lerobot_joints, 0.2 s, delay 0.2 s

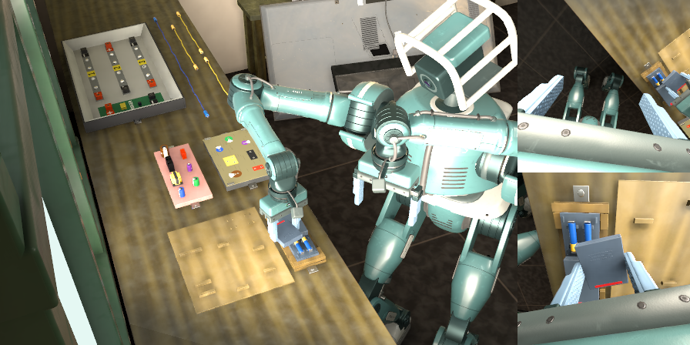R joints 117 61 -111 120 -78 86 -14, 388 -256 70, 0 0 -100, 94 -35 1, 57. L joints 140 10 -108 75 138 -98 60, 416 19 302, 0 0 -100, 0 -100 0, 110. Torso joints 254. Base. Camera 1337 416 1241, -60 -47 -64, -57 82 -6
{"right_j1.pos": 117.1, "right_j2.pos": 61.1, "right_j3.pos": -111.3, "right_j4.pos": 119.5, "right_j5.pos": -77.9, "right_j6.pos": 86.2, "right_j7.pos": -13.7, "right_grip.pos": 52, "left_j1.pos": 139.6, "left_j2.pos": 10.4, "left_j3.pos": -108.0, "left_j4.pos": 74.6, "left_j5.pos": 138.4, "left_j6.pos": -97.6, "left_j7.pos": 59.6, "left_grip.pos": 100, "t1.pos": 253.6, "forward.pos": 0.0, "left.pos": 0.0, "turn_left.pos": 0.0}

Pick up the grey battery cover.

{"right_j1.pos": 116.1, "right_j2.pos": 55.2, "right_j3.pos": -110.8, "right_j4.pos": 122.6, "right_j5.pos": -76.9, "right_j6.pos": 83.1, "right_j7.pos": 8.4, "right_grip.pos": 40, "left_j1.pos": 139.6, "left_j2.pos": 10.4, "left_j3.pos": -108.0, "left_j4.pos": 74.5, "left_j5.pos": 138.4, "left_j6.pos": -97.6, "left_j7.pos": 59.6, "left_grip.pos": 100, "t1.pos": 253.2, "forward.pos": -0.1, "left.pos": 0.0, "turn_left.pos": 0.0}
